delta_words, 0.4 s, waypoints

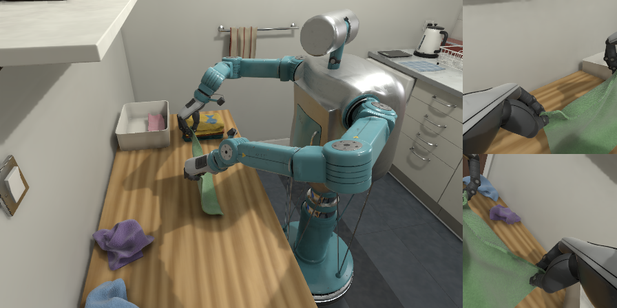R -158 554 957, 0 100 0, -93 0 -36, 0, tips 15 38 125, 21 48 125, 5 48 125. L -103 573 721, -5 87 50, 100 0 9, 0, tips 19 -47 121, 21 -58 125, 5 -51 122. Base. Camera 772, 0 56 83, 100 0 0

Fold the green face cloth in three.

R left 27 down 23 near 6 tipaway 0t506540477i497474486m501486492 L left 27 down 23 near 6 tipaway 0t502473484i498525488m500507496 B500500500
